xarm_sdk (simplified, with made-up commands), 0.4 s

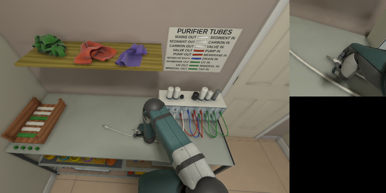R 524 257 796, 8 48 -87, 99 -12 2, 0, tips 18 37 105, 18 59 107, 7 44 65. Base. Head 2 48. Camera 19 176 1794, 67 2 -74, 4 -100 0
arm.set_servo_cartesian([523.6, 256.5, 796.3, 178.5, -29.2, 83.7])
arm.set_gripper_position(0)
arm.move_thumb(18.5, 37.1, 104.6)
arm.move_index(18.4, 58.9, 106.8)
arm.move_middle(6.5, 43.6, 65.0)
base.move(0.0, 0.0, 0.0)
head.move(2.0, 48.0)

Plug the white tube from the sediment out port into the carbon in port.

arm.set_servo_cartesian([529.6, 224.0, 850.3, 186.4, -31.8, 69.9])
arm.move_thumb(19.0, 46.6, 99.7)
arm.move_index(20.6, 47.4, 100.0)
arm.move_middle(6.6, 44.6, 61.6)
